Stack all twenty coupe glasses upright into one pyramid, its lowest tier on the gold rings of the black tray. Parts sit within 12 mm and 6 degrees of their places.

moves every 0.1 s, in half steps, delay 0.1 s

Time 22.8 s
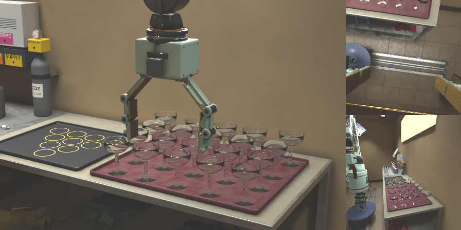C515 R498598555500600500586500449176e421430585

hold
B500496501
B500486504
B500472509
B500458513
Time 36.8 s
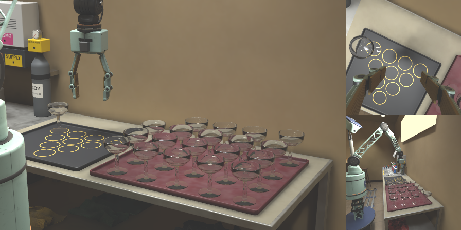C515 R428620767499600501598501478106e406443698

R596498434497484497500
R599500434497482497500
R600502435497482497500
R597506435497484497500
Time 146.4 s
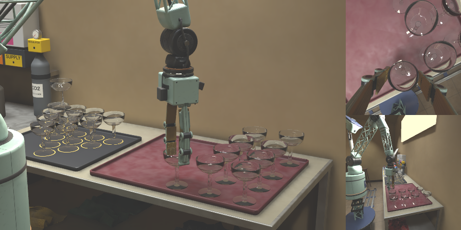C515 R506638652500600500539500408083e472441637

R497458503
R482448516500498500500
R466446534500496500500
R445450555500494500500
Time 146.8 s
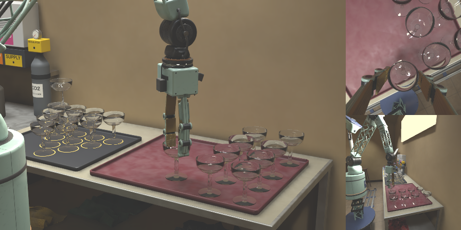C515 R505630653500600500540500408083e465435635

R429454571500492500500
R420460579501490502500
R419464580501490504500
R419470580502490506500
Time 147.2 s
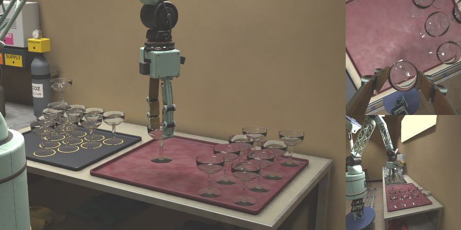C515 R491620667502600499544498410083e449427642

R417472582504490505500
R417474582503490503500
R417474582503488503500
R416476583502488506500
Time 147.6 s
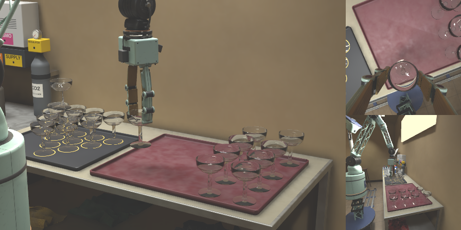C515 R474614683502600499551498414083e435423649

R416478583504488505500
R416480583504488505500
R417480584504488505500
R417480584504488505500
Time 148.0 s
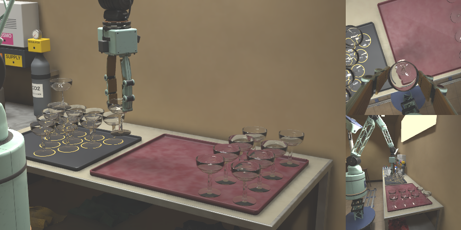C515 R457609699502600499558498418083e422421656

R416482583502488506500
R416484583504488505500
R415486586504488505500
R414486584503488503500
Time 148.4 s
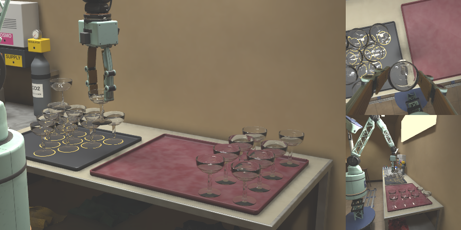C515 R440605716502600499564498423083e410420662

R415486586503488503500
R415488586501488504500
R417488584502490506500
R415490586504490505500
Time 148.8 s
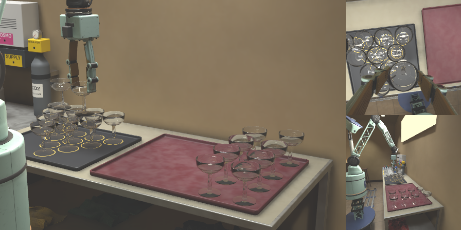C515 R422602733502600498570497429083e399422669

R414494584504490505500
R417500584504492505500
R422504581503492503500
R439510561
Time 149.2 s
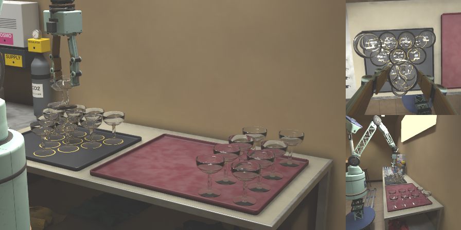C515 R405601750501600499575498434083e390425677

R459516541503496503500
R481512521504498505500
R494506508
hold
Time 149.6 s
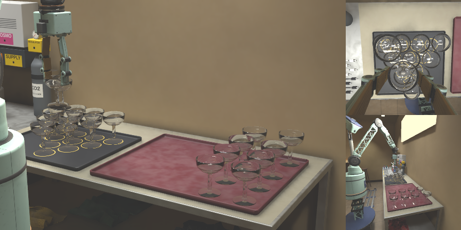C515 R395603759501600499577499436083e385429684

hold
R500514500
R500528503
R500534503
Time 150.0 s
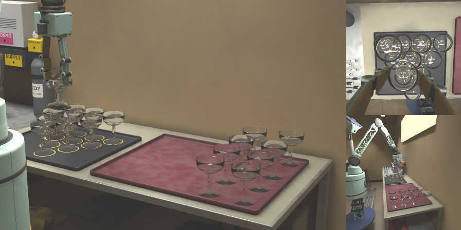C515 R395604759500600500577500436083e386429684

R500528500
R500518497
R500514500502500499522
hold
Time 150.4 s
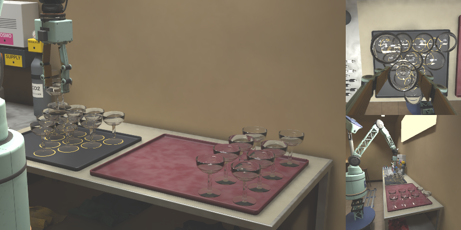C515 R395610759500600500577500436083e386432688

R500500500500500500500
hold
hold
hold
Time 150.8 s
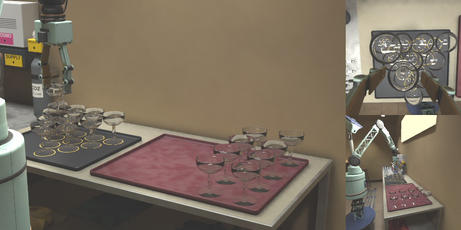C515 R395611759500600500577500436106e386432689

R500476500
R503454500
R519446492500502500500
R541460480500504500500
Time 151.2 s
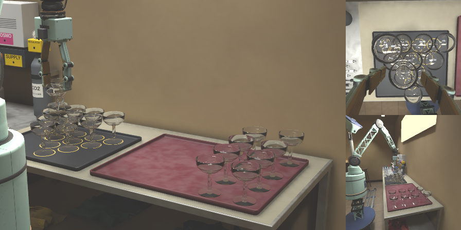C515 R395606759500600500577500436106e386430685

R574476466498506501500
R596486455500508500500
R607496453500508500500
R607500450499508498500
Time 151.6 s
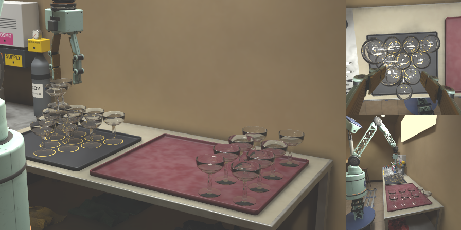C515 R409600754500600501574501433106e393426678

R609506449497510497500
R609508449497512497500
R609508449497512497500
R609510449497512497500
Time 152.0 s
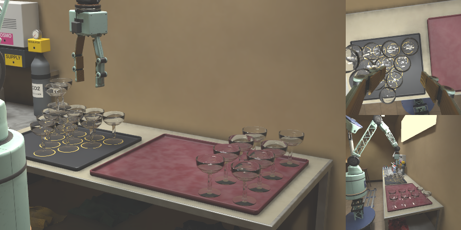C515 R431601743499600501570502428106e405425673

R609514449497512497500
R609514449499512496500
R609516452499512496500
R607516450498512494500
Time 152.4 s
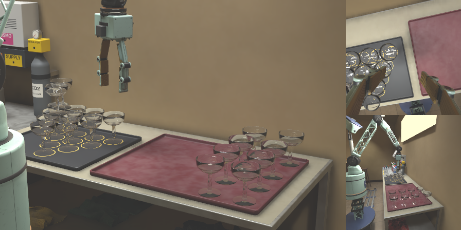C515 R453603733498600501563502423106e418426669

R609516452496512495500
R607516450497512497500
R609520452499514496500
R609520449499514496500
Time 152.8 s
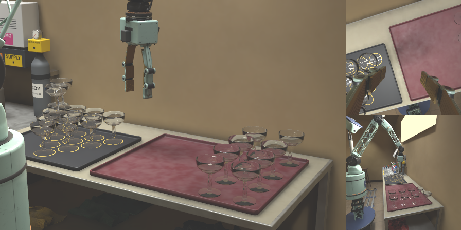C515 R476606723498600501557502418106e431429665

R607518450499512496500
R607520450496512495500
R609522452498514494500
R609522452499514496500
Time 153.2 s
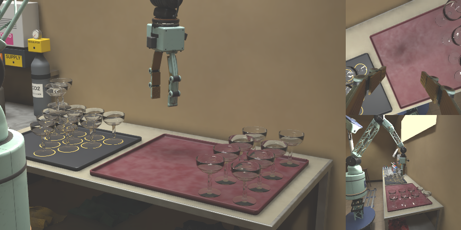C515 R498610713498600501549502413106e445434661

R607524450499512496500
R609524452499510496500
R607526450499510496500
R607526450499512496500
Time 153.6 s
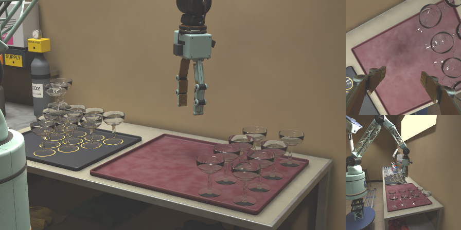C515 R520614703498600501541501409106e460440657

R607528450499512496500
R607530453499510496500
R603532454499508496500
R595536458499508496500
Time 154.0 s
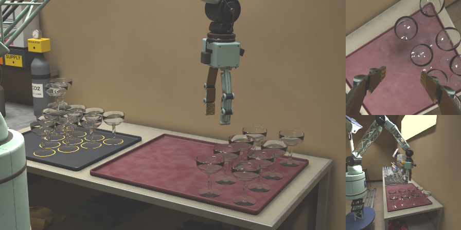C515 R542619693498600501534501406106e474449652

R575536467
R550532478498504494500
R523520490
hold
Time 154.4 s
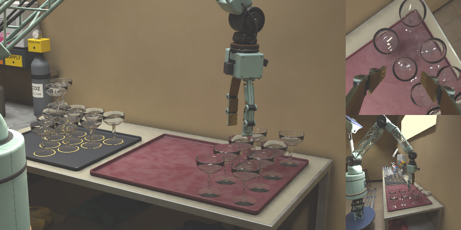C515 R557626686498600501530501405106e485457649

hold
hold
R500514503
R501528504500500500500
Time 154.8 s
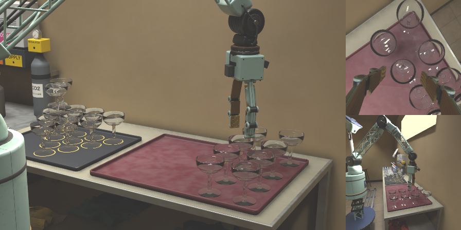C515 R558627686500600500530500404106e485458649

R503544503
R500546500
R500536500
R498524501
